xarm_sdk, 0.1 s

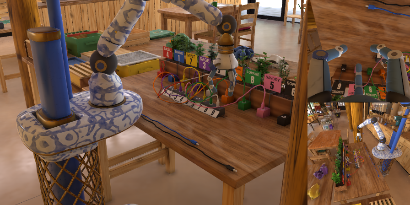R 411 -336 1029, 1 -2 -100, 34 94 -1, 64, tips 0 -40 146, 35 20 146, -35 20 147. Base. Camera -529 -1229 1505, 52 77 -38, 82 -57 -4
arm.set_servo_cartesian([410.9, -336.0, 1028.8, -179.3, 1.1, 160.0])
arm.set_gripper_position(384)
arm.move_thumb(0.0, -40.2, 146.2)
arm.move_index(34.7, 20.1, 146.4)
arm.move_middle(-34.7, 19.7, 146.8)
base.move(0.0, 0.0, 0.0)

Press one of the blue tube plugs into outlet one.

arm.set_servo_cartesian([389.3, -340.4, 1023.6, -179.1, 0.6, 168.0])
arm.set_gripper_position(386)
arm.move_thumb(0.0, -40.0, 146.1)
arm.move_index(34.5, 20.6, 146.3)
arm.move_middle(-34.9, 19.9, 146.8)
base.move(0.2, -0.1, 0.0)
